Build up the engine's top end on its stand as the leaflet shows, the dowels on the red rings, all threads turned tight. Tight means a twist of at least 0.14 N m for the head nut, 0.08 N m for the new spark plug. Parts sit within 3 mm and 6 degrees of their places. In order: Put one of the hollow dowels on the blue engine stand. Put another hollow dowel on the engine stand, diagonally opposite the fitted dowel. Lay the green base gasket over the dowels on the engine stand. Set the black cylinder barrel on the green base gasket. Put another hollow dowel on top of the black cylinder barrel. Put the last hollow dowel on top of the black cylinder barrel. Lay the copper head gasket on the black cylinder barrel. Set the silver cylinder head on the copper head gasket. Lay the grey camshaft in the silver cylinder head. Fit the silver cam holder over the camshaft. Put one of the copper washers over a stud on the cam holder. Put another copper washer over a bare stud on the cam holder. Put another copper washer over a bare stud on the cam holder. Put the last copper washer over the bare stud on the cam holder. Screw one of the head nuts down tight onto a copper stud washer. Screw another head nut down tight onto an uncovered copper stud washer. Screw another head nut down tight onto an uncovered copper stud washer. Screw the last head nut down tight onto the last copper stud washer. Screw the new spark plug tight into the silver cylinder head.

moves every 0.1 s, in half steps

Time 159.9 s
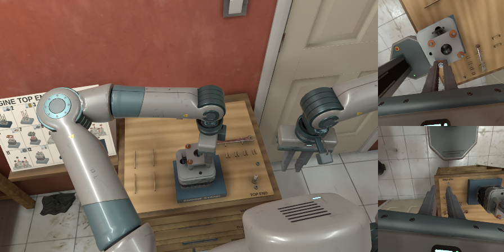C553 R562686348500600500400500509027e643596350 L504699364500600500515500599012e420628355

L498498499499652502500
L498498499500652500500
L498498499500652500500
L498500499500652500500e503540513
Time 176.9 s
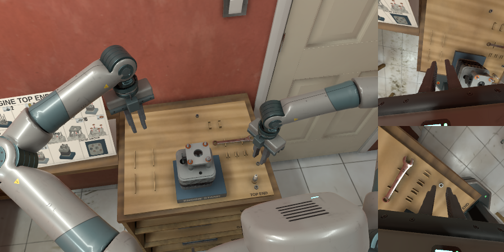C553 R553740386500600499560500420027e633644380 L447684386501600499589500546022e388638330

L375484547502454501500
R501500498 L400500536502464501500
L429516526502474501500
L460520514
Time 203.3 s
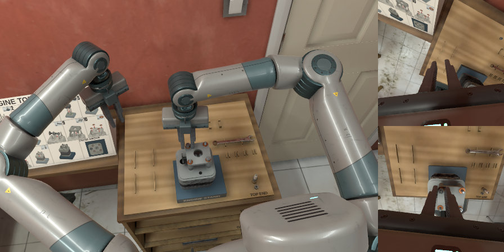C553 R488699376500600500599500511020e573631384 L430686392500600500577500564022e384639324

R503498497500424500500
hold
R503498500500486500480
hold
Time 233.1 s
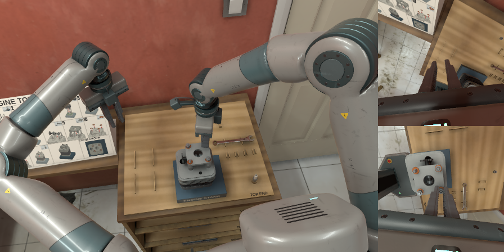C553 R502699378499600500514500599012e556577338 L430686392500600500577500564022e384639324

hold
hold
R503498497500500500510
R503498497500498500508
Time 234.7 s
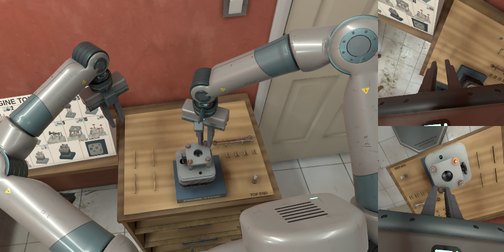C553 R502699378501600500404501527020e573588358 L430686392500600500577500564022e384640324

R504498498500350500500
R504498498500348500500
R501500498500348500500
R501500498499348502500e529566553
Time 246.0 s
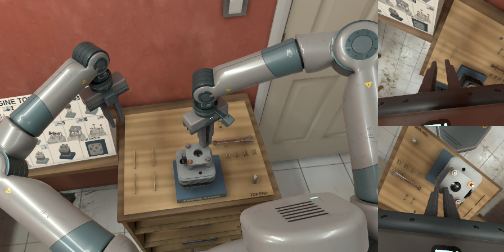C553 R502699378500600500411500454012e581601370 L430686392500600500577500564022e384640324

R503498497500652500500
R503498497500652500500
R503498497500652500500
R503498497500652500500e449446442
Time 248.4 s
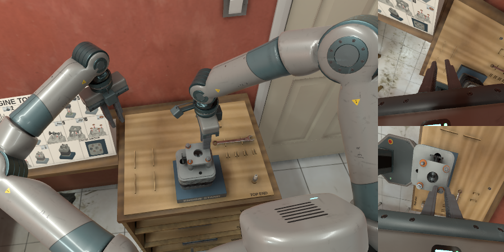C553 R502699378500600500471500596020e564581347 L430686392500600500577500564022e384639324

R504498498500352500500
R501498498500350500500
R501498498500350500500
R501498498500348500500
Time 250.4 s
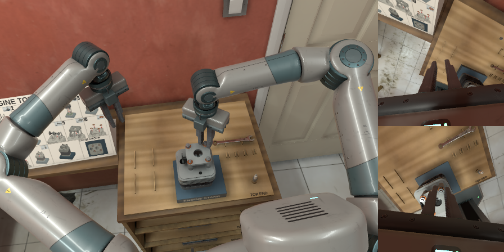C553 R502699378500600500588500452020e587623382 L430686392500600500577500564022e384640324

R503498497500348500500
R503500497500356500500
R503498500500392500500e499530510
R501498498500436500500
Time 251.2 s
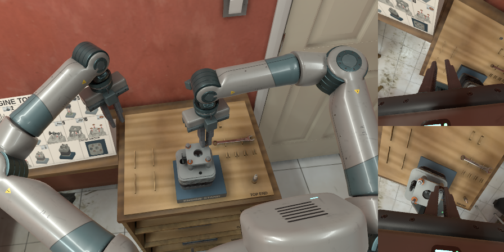C553 R502699378500600500593500537012e587629385 L430686392500600500577500564022e384640324

hold
R503498497500508500500
R501498498500544500500
R501498498500586500500
R501500498500622500500
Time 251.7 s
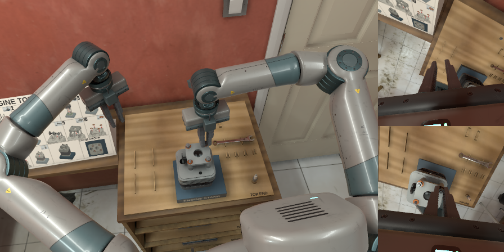C553 R502699378500600500598500521012e587628384 L430686392500600500577500564022e384640324

R503500497500640500500e496462486
R503498497500646500500
R503498497500648500500
R503498497500648500500
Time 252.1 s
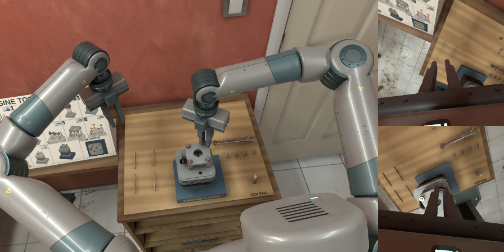C553 R502699378500600500586500449012e587622382 L430686392500600500577500564022e384640324

R503498497500650500500e491456480
R503498497500650500500
R503498497500650500500
R503500497500650500500e485450474
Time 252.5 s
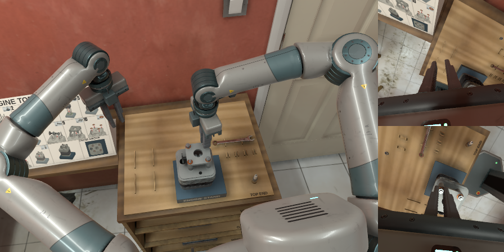C553 R502699378500600500524500403012e586615379 L430686392500600500577500564022e384640324

R503500497500650500500
R503500497500650500500
R503500497500650500500
R503498497500648500500e477448465
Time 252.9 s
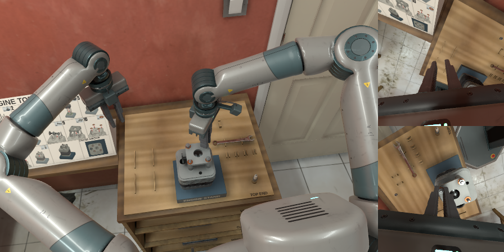C553 R502699378500600500448500415012e584607374 L430686392500600500577500564022e384640324

R503498497500648500500
R503498497500648500500
R503498497500650500500
R503498497500650500500e462446452
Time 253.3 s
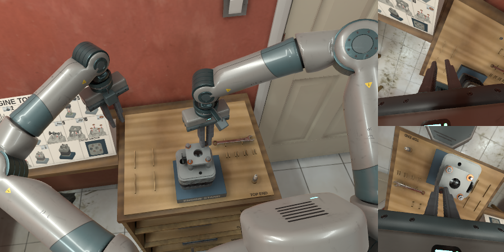C553 R502699378500600500405500467012e580598368 L430686392500600500577500564022e384640324

R503498497500650500500
R503498497500650500500
R503498497500650500500
R503498497500650500500
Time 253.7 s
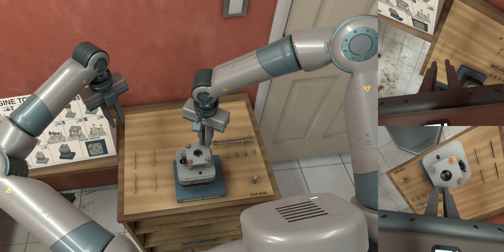C553 R502699378500600500415500553012e574589359 L430686392500600500577500564022e384640324

R503498497500642500500
R501498498500606500500
hold
hold
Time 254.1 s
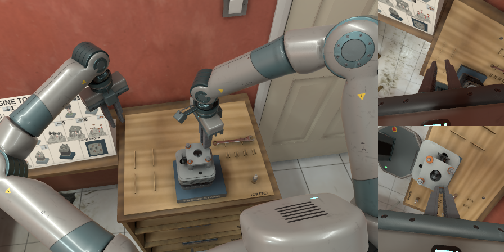C553 R502699378499600500462500592012e568583352 L430686392500600500577500564022e384640324

hold
hold
hold
R503498497500502500510 L516510508500492500504
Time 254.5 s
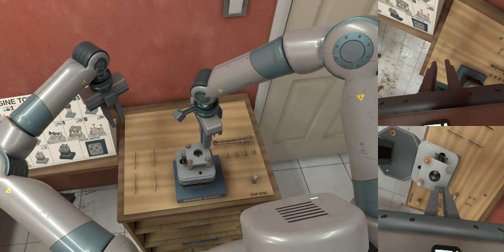C553 R502699378500600500465500594012e568583351 L430686392500600500577500564022e384640324

L533524523500486500500
L556542542500476500500
R504496501 L573558559500468500500
R506478502 L589568569500462500500
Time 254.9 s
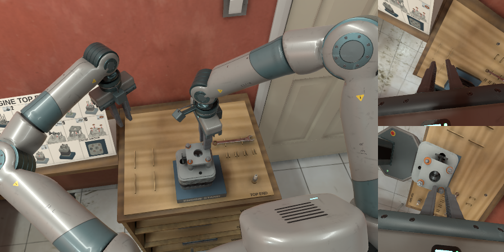C553 R502699378500600500466500594022e568583351 L436691397500600500570500571026e388641330

R513458506500496500500 L595574574500458500500
R537446521500480500500 L598576576502456501500e574518586
R566446542500462500500 L599576575502456501500e578522584
R595456561500446500500 L599576578502456501500
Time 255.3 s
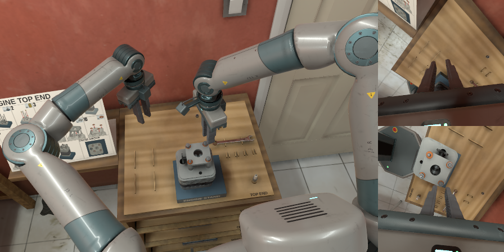C553 R506693381500600500459500591022e574582351 L450703409500600499552501585026e399644343

R613468574500438500500e627536554 L601578579502456501500
R619478579500434500500e636552562 L601578579501456498500
R621482580500432500500e634560558 L598578576503458500500
R619482579500432500500 L598576576503458500500
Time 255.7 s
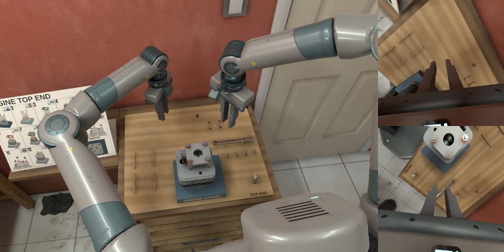C553 R523689393500600499431500572022e594587359 L465715422500600499531501595026e412649356

R615484575501436498500 L598576576503458500500
R601486563501444498500 L598576576503456500500
R580488551501456498500 L596576578503456500500
R550492531501472498500 L595576577502458501500
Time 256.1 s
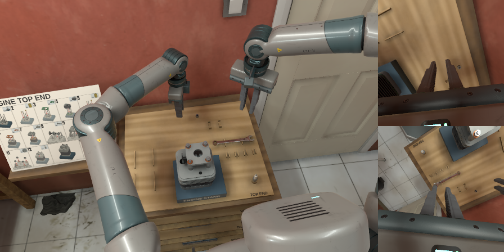C553 R539687404500600499412500547022e610594363 L480728434500600499509501600026e429655366

L592574574503458500500
L579564561503464500500
R503498500 L561550548503470500500
L540530531
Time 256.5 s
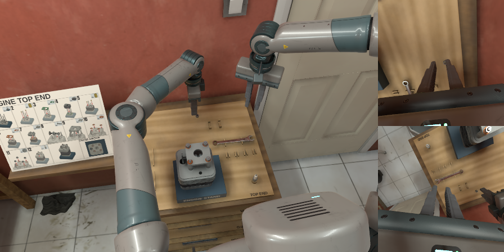C553 R542686406500600500409500541022e613595364 L492737444500600499490501600026e448663372

R500498497500500500500
hold
hold
hold
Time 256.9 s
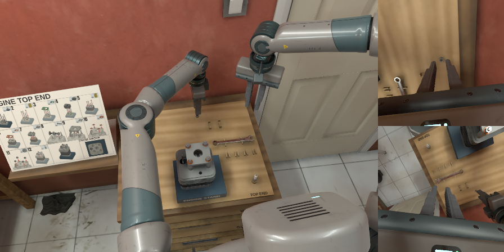C553 R542686406500600500409500541022e613595364 L496740447500600500484500599026e453664373

hold
hold
hold
L498498499
R498498496 L497498497
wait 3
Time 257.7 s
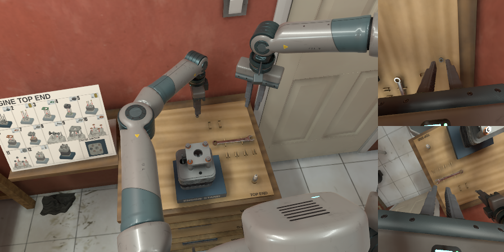C553 R542686406500600500409500541022e613595364 L495740447500600500485500599026e453664373

L498512499
L498526499
L498544499
L500552497500498500500
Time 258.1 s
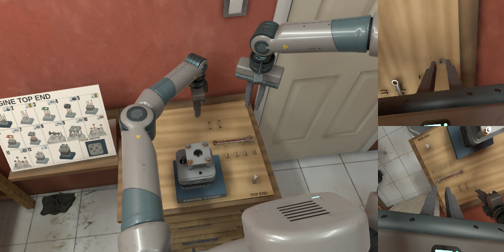C553 R542686406500600500409500541022e613595364 L495745447500600500484500599026e453666373

L500548497
L500536497
L500520497
hold
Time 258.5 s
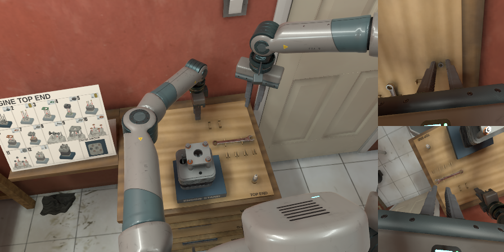C553 R542686406500600500409500541022e613595364 L495751447500600500484500599026e454670373

hold
L500500497500500500474
hold
hold
hold
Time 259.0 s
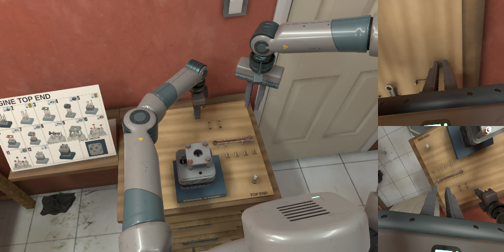C553 R542686406500600500409500541022e613595364 L495751447500600500484500599012e454670373

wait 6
L499476494
L499452489500494500500
L497422469500476500500
L495404444500454500500
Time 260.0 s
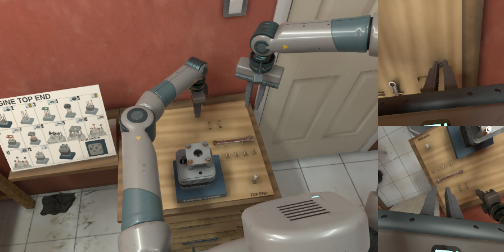C553 R542686406500600500409500541022e613595364 L495747446500600500482500598012e452667373

L491396417500432500500
L491396399498418499500
L490400387498408499500e410428467
L489402382498402499500e417426465
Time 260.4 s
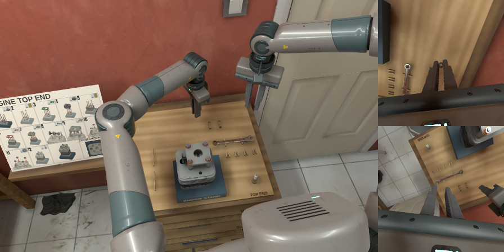C553 R542686406500600500409500541022e613595364 L494730433500600501445499584012e437656369

L491402380498400499500e424428463
L491402380498400499500
L491402380497400500500
L491404380497400500500
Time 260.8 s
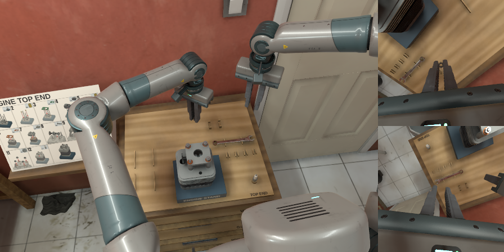C553 R542686406500600500409500541022e613595364 L493716415500600501411500545012e425645363

L491404380497400500500
L490408377498398499500
L491412373498394499500
L490422369498390499500e456428447
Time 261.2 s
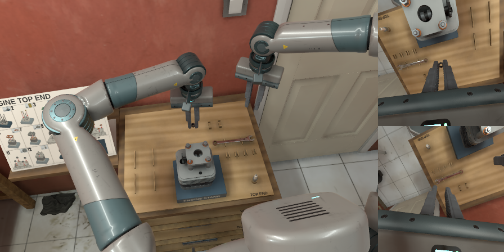C553 R542686406500600500409500541022e613595364 L492702397500600501400500493012e417634355

L489436363497386500500e460428445
L489452360496382499500e461432444
L489470360496382499500e465440445
L490486369497388500500
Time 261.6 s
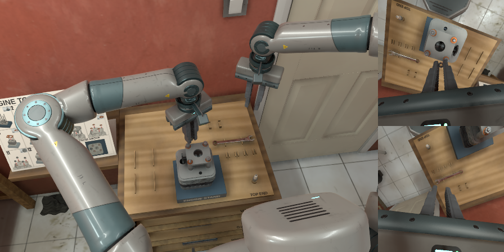C553 R542686406500600500409500541022e613595364 L490693377500600501422501437012e411623346

L492502391497410500500
L496514421497434500500
L499516452498460499500
hold
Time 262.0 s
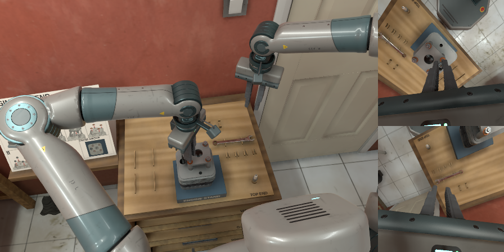C553 R542686406500600500409500541022e613595364 L489694363500600501454500411012e408618341

hold
hold
hold
hold
hold
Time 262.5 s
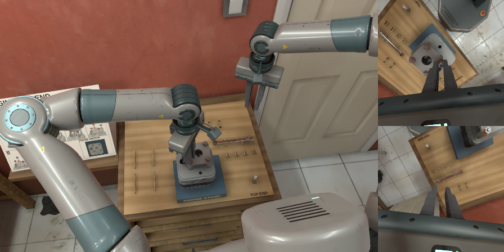C553 R542686406500600500409500541022e613595364 L489695362500600500457500410012e407619341

hold
hold
L503498500
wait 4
L501502498
L503504497499500502500
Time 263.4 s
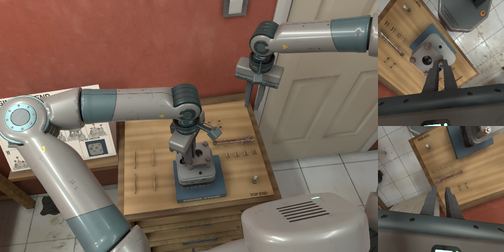C553 R542686406500600500409500541022e613595364 L489695362500600500457500410012e408619341

L503510497
L503512497
L501514498
L501514498
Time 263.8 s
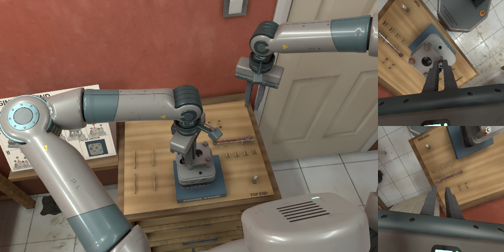C553 R542686406500600500409500541022e613595364 L490697362500600500457499410012e408619342

hold
hold
hold
L501502498500546500500
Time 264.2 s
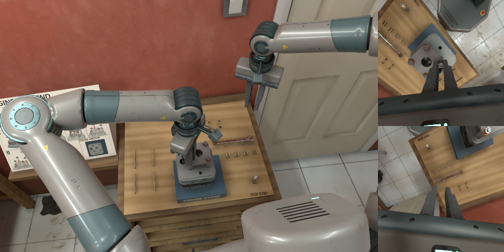C553 R542686406500600500409500541022e613595364 L490698362500600500457500410012e408620343

L501502498500590500500
L500502497500630500500e494538513
L500502497500646500500
L500502497501652498500
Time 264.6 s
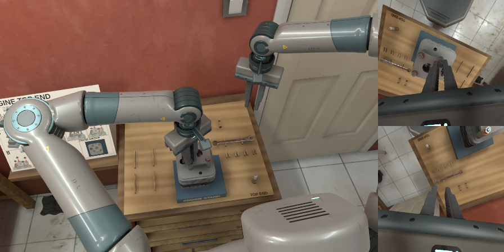C553 R542686406500600500409500541022e613595364 L490698362500600500417499444012e408624344

L500502497500654500500e493542515
L501502498500654500500
L501502498500656500500
L501502498500656500500
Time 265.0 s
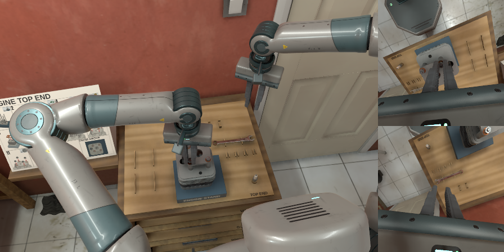C553 R542686406500600500409500541022e613595364 L489698362500600500401500512012e407630346

L501502498500656500500e495542512
L501502498500656500500
R501498498 L501502498500654500500
L501502498500654500500e500542513
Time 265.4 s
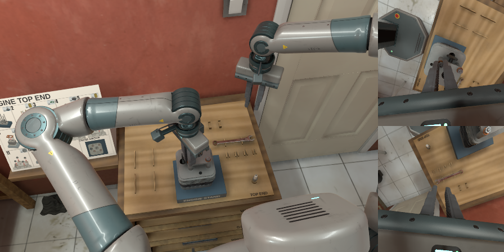C553 R542686406500600500409500541022e613595364 L489698362500600501441499580012e406636348

L501502498500656500500
L501502498500656500500
L501502498500656500500e501540511
L503502500500656500500
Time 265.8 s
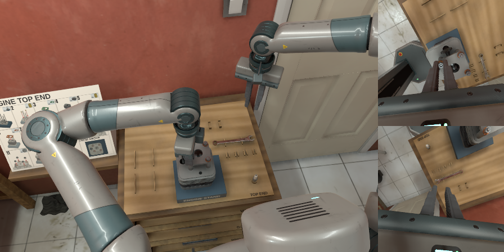C553 R542686406500600500409500541022e613595364 L489698362500600500527500596012e406642350

L503502500500656500500
L503502500500656500500e505540512
L503502500500656500500
L503502500500654500500
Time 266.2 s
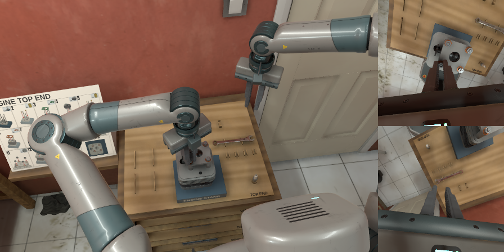C553 R542686406500600500409500541022e613595364 L489698362500600500589500546012e407647351

L503502500500654500500e508538512
L503502497500654500500
L503502497500656500500
L503502497500656500500
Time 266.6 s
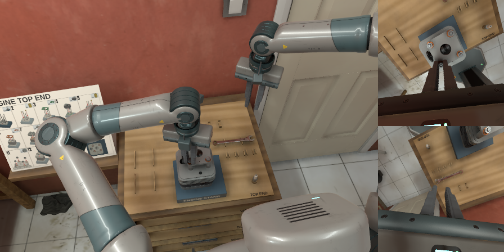C553 R542686406500600500409500541022e613595364 L490698362500600500597500477012e408652353

L503502497500648500500e514536512
L503502497500610500500
L501502498500566500500
hold
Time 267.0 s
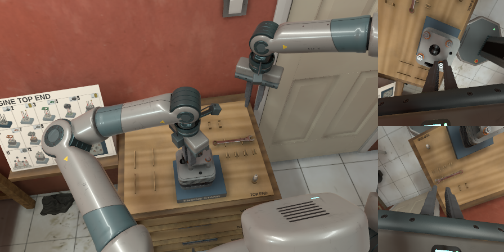C553 R542686406500600500409500541022e613595364 L490698362500600500556500417012e410656354

hold
L501502498
hold
L501502498500502500510
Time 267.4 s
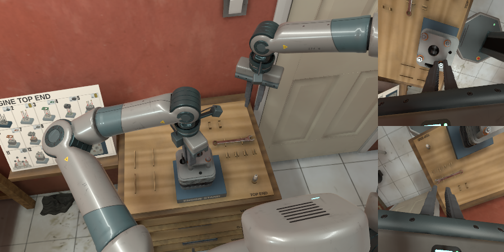C553 R542686406500600500409500541022e613595364 L490698362500600499552499415012e410657355

L501502498500502500508
hold
hold
L503498497502492501500e498488499
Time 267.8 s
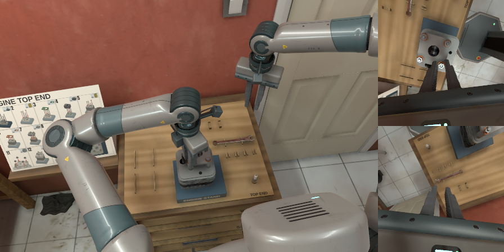C553 R542686406500600500409500541022e613595364 L490699362500600499551499414020e410657355

L503498497502454501500e487438484
L501498498502412501500e481416476
L500496497500376500500
L500496497500358500500e485442480
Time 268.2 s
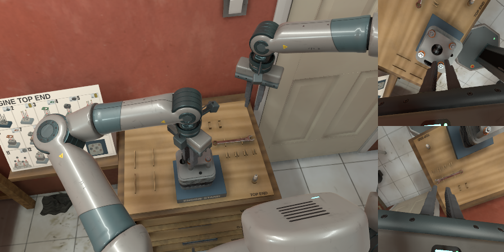C553 R542686406500600500409500541022e613595364 L490699362499600500577500437020e408647352

L500498497498352499500
L500498500500348500500
L501498498501348498500e492466485
L501498498501348498500
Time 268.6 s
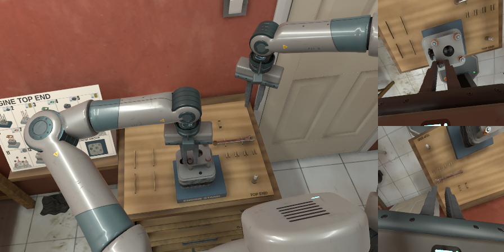C553 R542686406500600500409500541022e613595364 L490699362500600499599500511020e407641350

L500498497500348500500
L500498497500348500500e497466487
L500498497500350500500
L501498498500352500500
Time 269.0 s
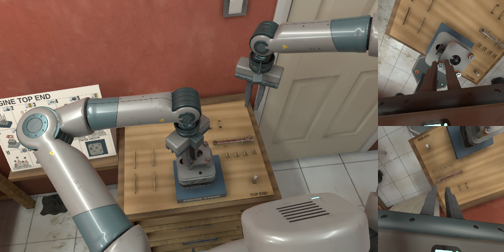C553 R542686406500600500409500541022e613595364 L490699362500600500561500579020e406635348

L501498498500352500500
L501498498500350500500
L501498498500348500500
L501498498500348500500
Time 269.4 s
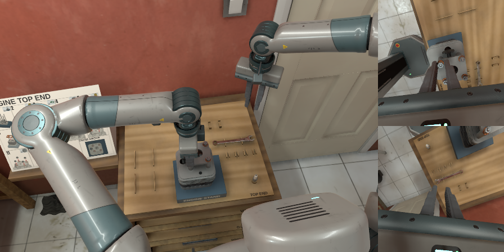C553 R542686406500600500409500541022e613595364 L490699362500600500487500599020e407631346

L500498497502348501500
L500498497502348501500
L500498497502348501500e506460487
L500498497500348500500
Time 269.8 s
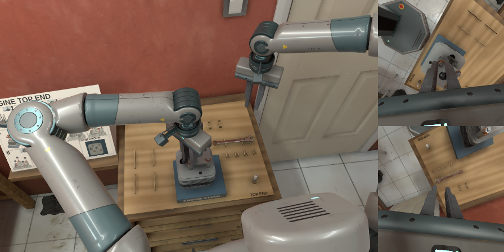C553 R542686406500600500409500541022e613595364 L490699362500600500426500567020e407626345

L501496498501348498500
L501496498501348498500
L501498498500348500500e512458486
L500498497500348500500
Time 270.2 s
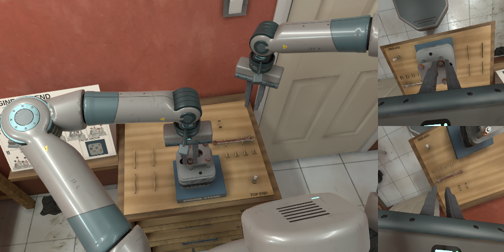C553 R542686406500600500409500541022e613595364 L490699362500600500401500483020e408620342

L500498497500348500500
L501498496500352500500
L501498498500388500500
L501498498500432500500
